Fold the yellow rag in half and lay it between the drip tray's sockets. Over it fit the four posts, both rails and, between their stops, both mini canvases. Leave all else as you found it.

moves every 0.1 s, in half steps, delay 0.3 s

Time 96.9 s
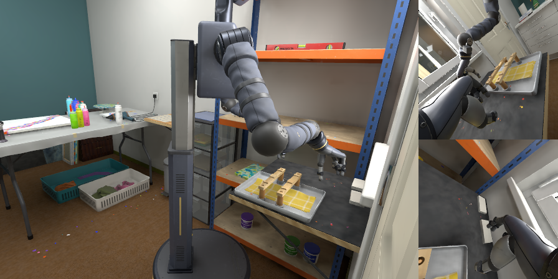C517 R626596458517597482592491539083t515497624i523596625m506596626r490540566l478539559e543543396 L592598512504590457491543590021t515478624i515428625m507457574r490460566l479461560e532551605

R537522507492464499500e544476499
R537524507492464499500e546474502
R538524505492466499500e548474506
R545524497494466499500
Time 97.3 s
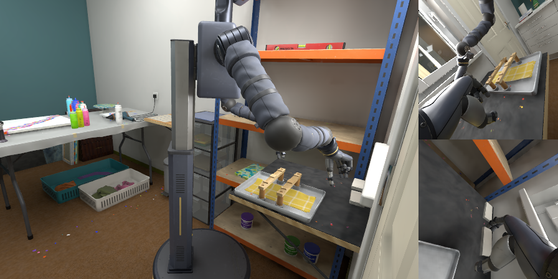C517 R635601459523596481578494562083t515497624i523596625m506596626r490540566l478539559e551539396 L592598512504590457491543590021t515478624i515428625m507457574r490460566l479461560e532551605

R552524490494470499500
R549522482496482498500
R535518478
R518510484
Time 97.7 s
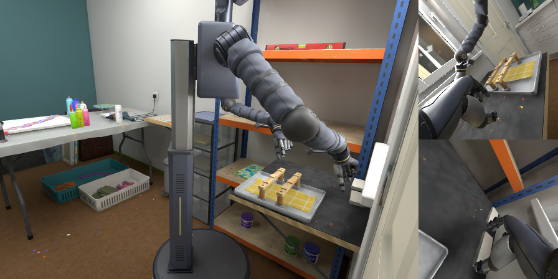C517 R645606459528594482559498581083t515497624i523596625m506596626r490540566l478539559e562533397 L592598512504590457491543590021t515478624i515428625m507457574r490460566l479461560e532551605

R505504495
hold
hold
Rt499499501i497497501m498507499
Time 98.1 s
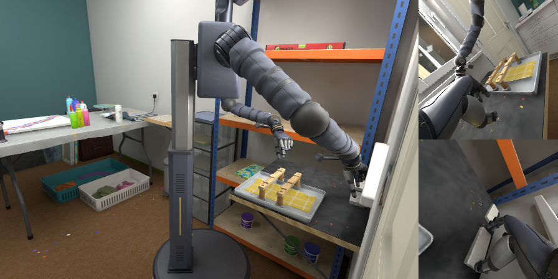C517 R651610456530594483555498584083t515498624i523596625m506596626r490540566l478539559e569530400 L592598512504590457491543590021t515478624i515428625m507457574r490460566l479461560e532551605

Rt499495500i498503500m498508500
Rt499494499m498508499
Rt499489497i500506499m499507499
Rt499490497i500505499m500507499
Ri500504499
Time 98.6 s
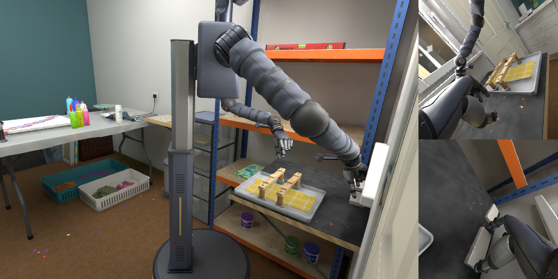C517 R651610456530594483555498583087t514496625i521595626m505601625r490540566l478539559e569530400 L592598512504590457491543590021t515478624i515428625m507457574r490460566l479461560e532551604

Ri500503499m500503500
Ri500503499m500503500
Ri500502500
Ri500501500m500502500
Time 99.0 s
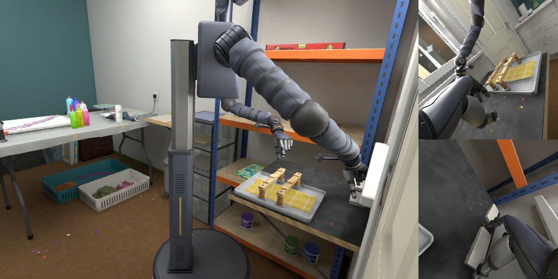C517 R651610456530594483555498583096t513484622i521602625m504610624r490540566l478539559e569530400 L592598512504590457491543590021t515478624i515428625m507457574r490460566l479461560e532551604

Ri500501500
Ri500503499
R500502500i500502499
R504514497i500502499
R509528495500502500500
R511532495i500499501
R507530495i500499501
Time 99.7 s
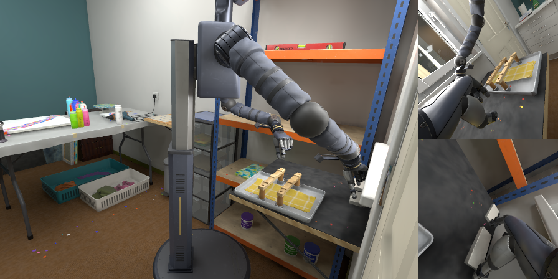C517 R651610456530594483555498583096t513484621i522607623m504613624r490540566l478539559e569530400 L592598512504590457491543590021t515478624i515428625m507457574r490460566l479461560e532551604

R504516497500500500500i500501500
Ri500505498
R500500498i500505498
hold
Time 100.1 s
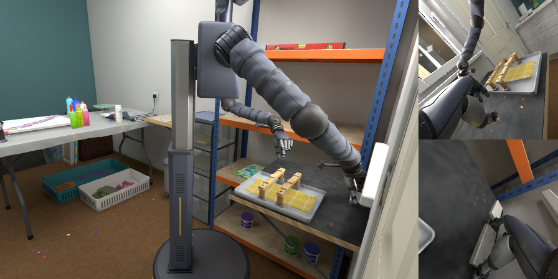C517 R653617455529594482556498583096t513484621i522607624m504613624r490540566l478539559e570532403 L592598512504590457491543590021t515478624i515428625m507457574r490460566l479461560e532551604

hold
Rt502508503i502490504m502489501
Rt502509503
hold
Rt501500500i501499500m501495500
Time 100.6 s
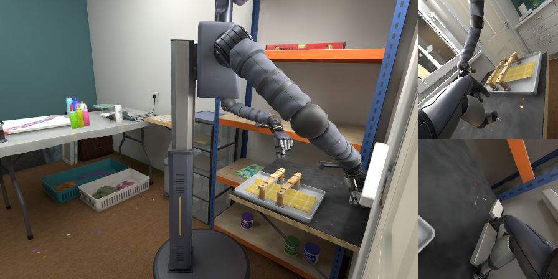C517 R653617455529594482556498583096t513484621i522612622m504613624r490540566l478539559e571532404 L592598512504590457491543590021t515478624i515428625m507457574r490460566l479461560e532551604

Rt500506502i500497501m500498501r500500499
Rt500513504i500495502m500496501r500500497l501501498
Rt500520505i500493502m500494501
Rr500500497l501501497
Ri500492502m500492500r500500497
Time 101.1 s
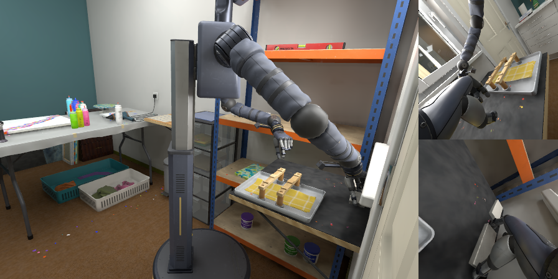C517 R653617455530594482556498583096t515486622i524605625m506602625r490540566l478539559e571532404 L592598512504590457491543590021t515478624i515428625m507457574r490460566l479461560e532551604

Rl500500498
Rt501517504r500500497l500500498
hold
Rr500500497l500501498
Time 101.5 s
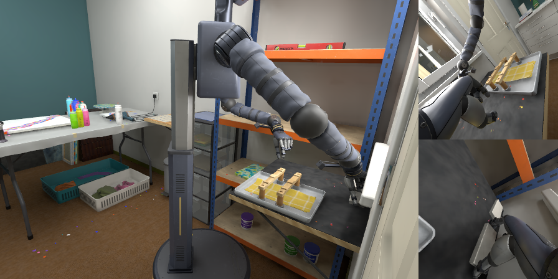C517 R653617455529594482556499583096t514489623i524604625m506603625r490541562l479540556e570532403 L592598512504590457491543590021t515478624i515428625m507457574r490460566l479461560e532551604

hold
Rr500501497l500501498
R500498502
R493482507
R480464514r500501499l500501498
R457458523500506500500
R436462529500516500500
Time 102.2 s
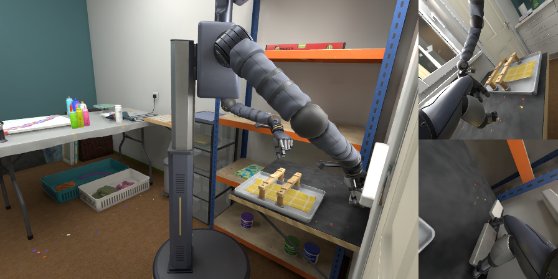C517 R653616455529594482556498583096t515489623i524604625m506603625r490541557l478541552e571532404 L592598512504590457491543590021t515478624i515428625m507457574r490460566l479461560e532551604

R434464516500526500500r499501499
R444466499500534500500
R449468492500538500500
R449470492500538500500
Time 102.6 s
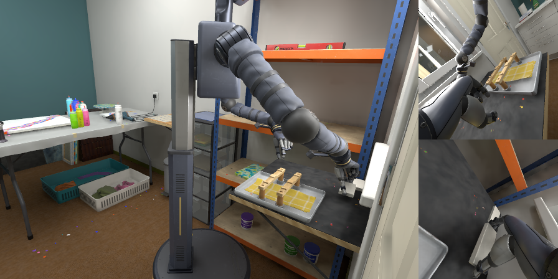C517 R643608460528594480562498578096t515489623i524605624m506603625r490542556l478542551e563534399 L592598512504590457491543590021t515478624i515428625m507457574r490460566l479461560e532551604

R449468492500538500500
R449468492500538500500
R447472492500538500500e472514501
R446476494498536502500
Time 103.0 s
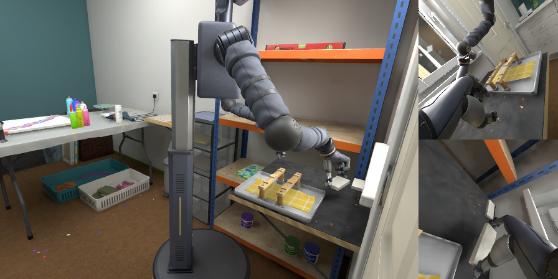C517 R631601458521594474581498558096t515489623i524605624m506603625r490543556l478542550e551539396 L592598512504590457491543590021t515478624i515428625m507457574r490460566l479461560e532551604

R446478494498536502500
R444480495500538500500
R442482495500538500500
R442486495500536502500
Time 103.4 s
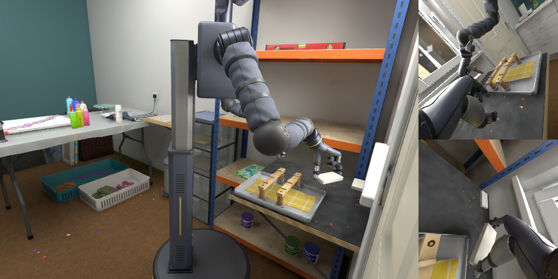C517 R619595455513594468594498533096t515489623i524605624m506603625r490543556l478542550e544543396 L592598512504590457491543590021t515478624i515428625m507457574r490460566l479461560e532551605

R442490497498536502500
R442492495498538502500
R442494497500538502500e477522525
R442496499500538502500e477520525
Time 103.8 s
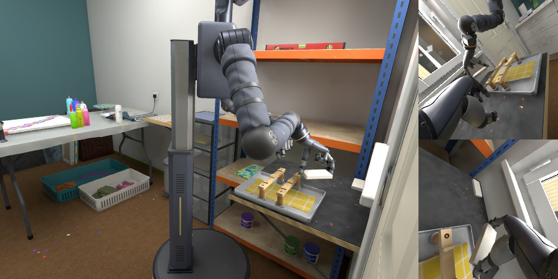C517 R606591454504594467600498506096t515489623i524605624m506603625r490543556l478542550e537547399 L592598512504590457491543590021t515478624i515428625m507457574r490460566l479461560e532551605

R440498499498536502500
R438500499498536500500
R438500497500536500500
R440502497500538502500t499516503e444526546
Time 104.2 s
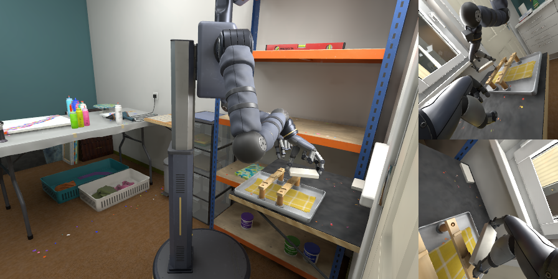C517 R593589453494594467597498477096t515489623i524605624m506603625r490543556l478542550e532552404 L592598512504590457491543590021t515478624i515428625m507457574r490460566l479461560e532551605

R442508497500538502500e427528558
R444518499498534502500e420522559
R462530499498522500500e432512548
R482538498500510500500e450506534
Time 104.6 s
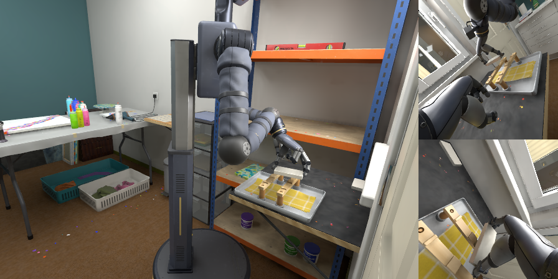C517 R580590452485594470587499451096t514489623i524605624m506603625r490543556l478542550e522557411 L592598512504590457491543590021t515478624i515428625m507457574r490460566l479461560e532551604

R496526498e476502517
R500510500
R500500500498500500500
R500500500
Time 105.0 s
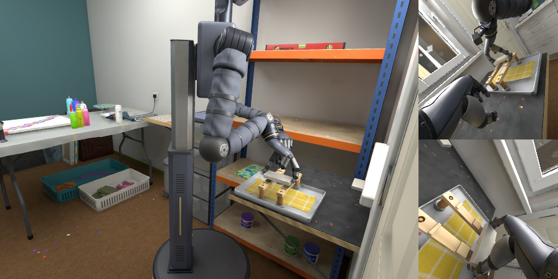C517 R572596451480594472579499439096t514489623i524604625m506603625r490543556l478542550e507560421 L592598512504590457491543590021t515478624i515428625m507457574r490460566l479461560e532551604

hold
hold
Rt501516503
hold
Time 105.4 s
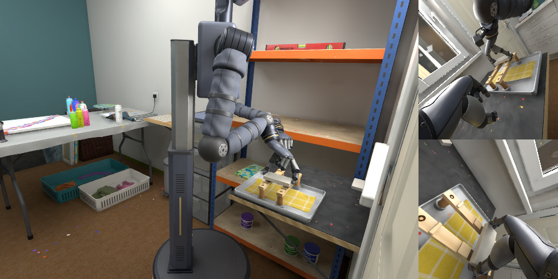C517 R572597451480594472579498439096t514489623i524604625m506603625r490543556l478542550e506560422 L592598512504590457491543590021t515478624i515428625m507457574r490460566l479461560e532551605

hold
R500504502502500500500
R502508502e488502515
R502510502e483504520
R500510502e486502518
R498508500
hold
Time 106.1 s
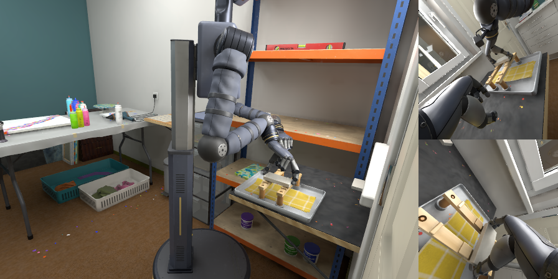C517 R573598452480594472579499439096t515490623i524605624m506603625r490543556l478542550e505560423 L592598512504590457491543590021t515478624i515428625m507457574r490460566l479461560e532551605

hold
R498502500e495500507
R498498500e488500513
R498498498t503516504m499491501e486500514
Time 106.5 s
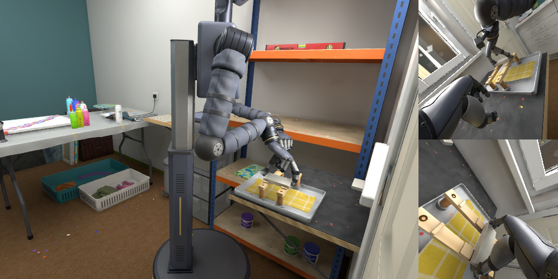C517 R573598452480594473579499439096t513490623i523605624m506603625r490543556l478542550e503560425 L592598512504590457491543590021t515478624i515428625m507457574r490460566l479461560e532551605

R496502498e486500514
R498504498e486500514
R500504498t499516503e488500515
hold
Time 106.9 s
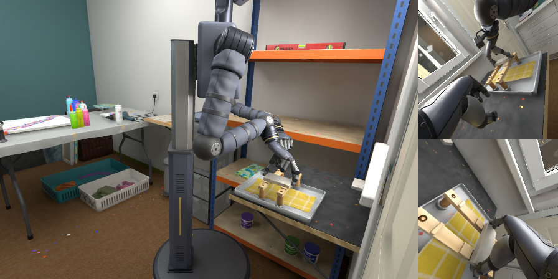C517 R573598452480594473579499439096t515489623i523605624m506603625r490543556l478542550e501560427 L592598512504590457491543590021t515478624i515428625m507457574r490460566l479461560e532551605

hold
hold
Rt497493497i501504498m500506499
Rt497490496m500507499
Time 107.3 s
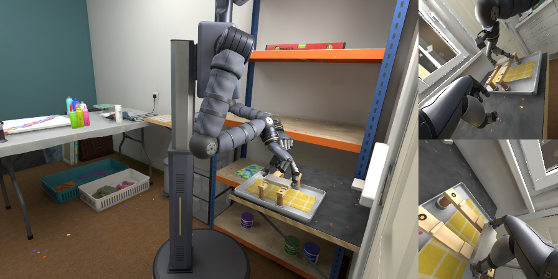C517 R572599451480594473579499439096t515489623i524605624m506603625r490543556l478542550e499560430 L592598512504590457491543590021t515478624i515428625m507457574r490460566l479461560e532551605

Rt497489496i501505498m500507499
Ri500505498m500506499
Rt500499500i498500500m499504500
Rt501503501
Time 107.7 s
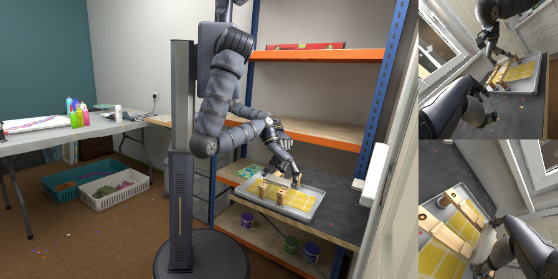C517 R572599451480594472579499439096t513485622i524607623m506607625r490543556l478542550e499560430 L592598512504590457491543590021t515478624i515428625m507457574r490460566l479461560e532551605

Rt501504502i498497501
Ri499497501m499500500
Rt500502501i499498501
Ri499498501
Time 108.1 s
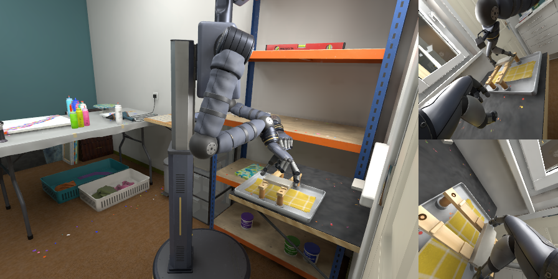C517 R572599451480594472579499439096t512481620i523609622m505613624r490543556l478542550e499560430 L592598512504590457491543590021t515478624i515428625m507457574r490460566l479461560e532551605

hold
Ri500501500
R500496500
R500478500i500502499e494500515
R506458503500498500500i500504499
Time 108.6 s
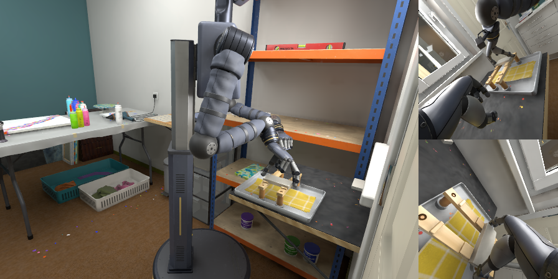C517 R572599451480594472579499439096t513483621i521606624m504613624r490543556l478542550e499560430 L592598512504590457491543590021t515478624i515428625m507457574r490460566l479461560e532551605

R533456512500486500500
R562466522502472500500i500501500e547514512
R579482528502464500500
R583494528502462500500i500501500
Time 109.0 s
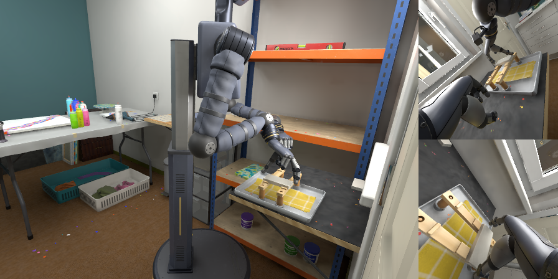C517 R573594451480594472579499439096t513483621i521608623m504613624r490543556l478542550e498561432 L592598512504590457491543590021t515478624i515428625m507457574r490460566l479461560e532551605

R583500528502462500500
R583500528502462500500
R583502528502460498500
R581504528502460498500
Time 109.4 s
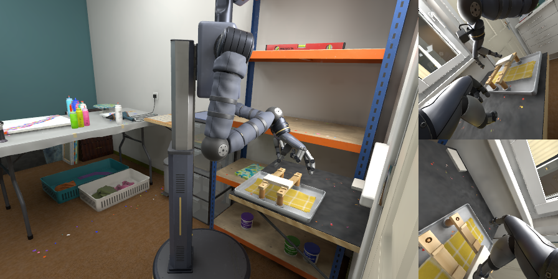C517 R588590457487594469592500460096t513483621i522610623m504613624r490543556l478542550e510563433 L592598512504590457491543590021t515478624i515428625m507457574r490460566l479461560e532551605

R581506530504462498500e564494484
R581508530504462500500
R579510532502462500500
R577514531502462498500
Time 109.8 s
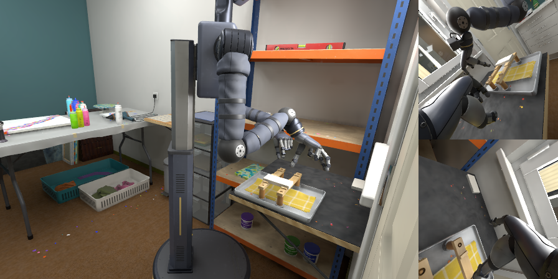C517 R607590464496595468599500488096t513483621i522610622m504613624r490543556l478542550e524564432 L592598512504590457491543590021t515478624i515428625m507457574r490460566l479461560e532551605

R577518533504460498500
R577520533504460498500
R575524533504462498500
R575526533504462500500
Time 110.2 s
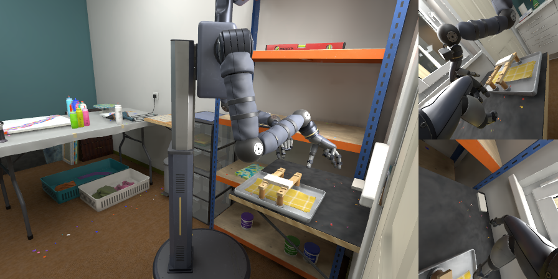C517 R624592471505595469599501517096t513483621i522610622m504613624r490543556l478542550e538562430 L592598512504590457491543590021t515478624i515428625m507457574r490460566l479461560e532551605

R572528535504462500500
R572530537502460498500
R572530537502460498500
R575530533504462500500
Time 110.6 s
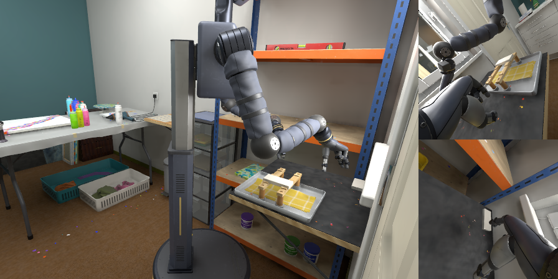C517 R641597478513596473590500545096t513483621i522610622m504613624r490543556l478542550e551558430 L592598512504590457491543590021t515478624i515428625m507457574r490460566l479461560e532551605

R577532527504464500500
R577532515504468500500e579444528
R563526494502482498500
R543520479
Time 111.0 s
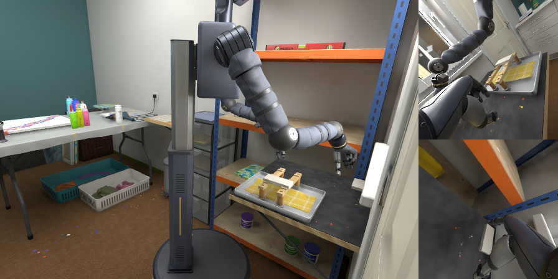C517 R657603486520596479573500568096t513483621i522610622m504613624r490543556l478542550e566551434 L592598512504590457491543590021t515478624i515428625m507457574r490460566l479461560e532551605

R518516484
hold
hold
R500500500
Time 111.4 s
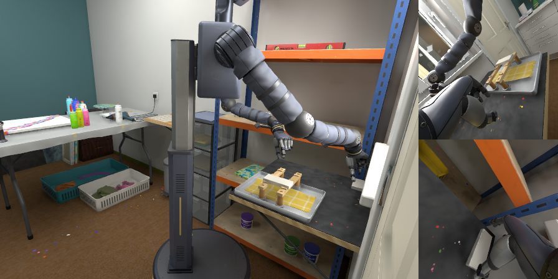C517 R671609487523596484562499578096t513483621i522610622m504613624r490543556l478542550e579542440 L592598512504590457491543590021t515478624i515428625m507457574r490460566l479461560e532551605

hold
hold
hold
R502516498500498500500
R507530495500496500500
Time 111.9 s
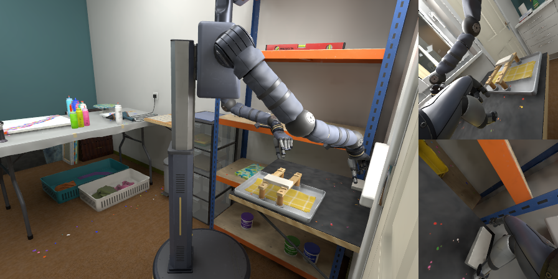C517 R672610486523596484562498578096t513483621i522610622m504613624r490543556l478542550e579541440 L592598512504590457491543590021t515478624i515428625m507457574r490460566l479461560e532551605

R507536495
R507530495
R502518496
hold
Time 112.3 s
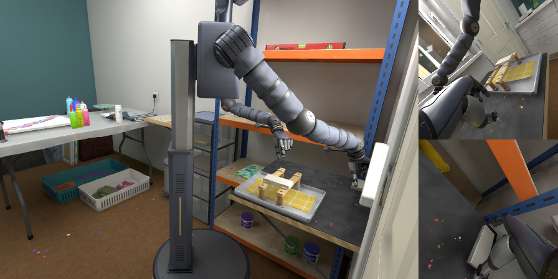C517 R673614485523596484561498579096t513483621i522610622m504613624r490543556l478542550e580540442 L592598512504590457491543590021t515478624i515428625m507457574r490460566l479461560e532551605

R500500500
hold
hold
Rt503508503i502492503m502489501r500498510l501497509
